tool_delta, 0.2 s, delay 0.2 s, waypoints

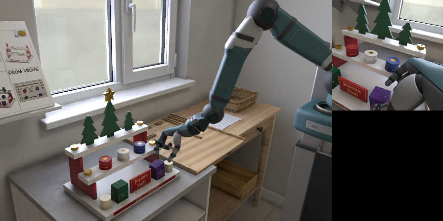R 8 520 933, -36 85 -39, -77 -4 63, 28, tips 15 16 124, 15 76 125, 7 43 74. Base. Camera 1439, 1 35 94, 100 -3 0

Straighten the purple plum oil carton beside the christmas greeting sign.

R496511502497503504501t500500499i500500500m500500499 B500500500
